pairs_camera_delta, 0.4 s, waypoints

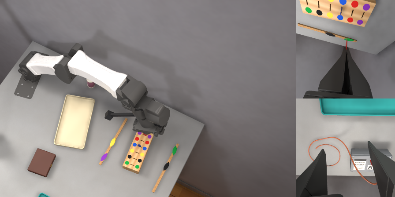R -269 462 1475, -5 43 90, 26 -87 43, 75. L -9 114 1639, 32 54 78, 35 -83 44, 0. Camera 2479, 5 -42 -90

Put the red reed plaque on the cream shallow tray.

L: position x=-71 y=-11 z=+23 rotation rx=+7.4 ry=-0.2 rz=+2.9 grip=-1
